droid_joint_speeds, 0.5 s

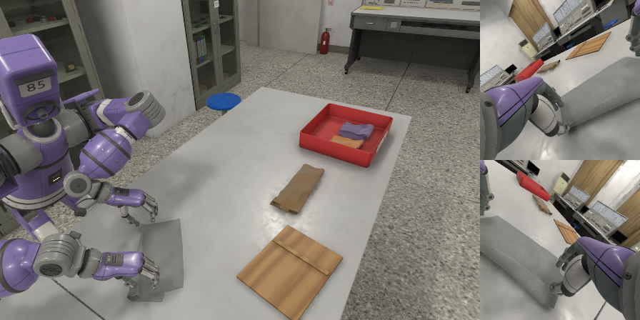R joints 111 51 -71 95 84 -48 -4, 630 -139 844, 15 15 -98, 70 69 21, 34, tips 15 22 124, 21 71 126, 4 72 126, -13 72 121. L joints 146 5 -110 112 76 -108 148, 479 13 845, 15 14 -98, -70 -69 -21, 35, tips 15 -22 125, 21 -72 125, 4 -72 125, -12 -72 122. Torso joints 262. Base. Camera 1104 -385 1543, -44 68 -59, 85 52 -4

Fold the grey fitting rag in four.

[0.24, -0.46, -0.14, -0.49, -0.01, -0.30, 0.05, 0.64, 0.000, 0.000, 0.000, 0.000, 0.000, 0.000, 0.000, 0.000, 0.000, 0.000, 0.000, 0.000, 0.04, 0.46, -0.01, 0.03, -0.06, 0.29, -0.42, 0.64, 0.000, 0.000, 0.000, 0.000, 0.000, 0.000, 0.000, 0.000, 0.000, 0.000, 0.000, 0.000, -0.001, 0.000, 0.000, 0.000]
